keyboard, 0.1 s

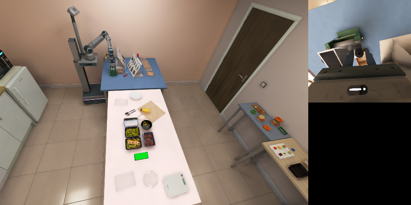R -573 1239 2060, 1 100 0, -6 0 100, 34. Base. Camera 1430, 9 72 69, 99 -13 0

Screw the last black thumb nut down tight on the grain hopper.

> f1 s1 q12
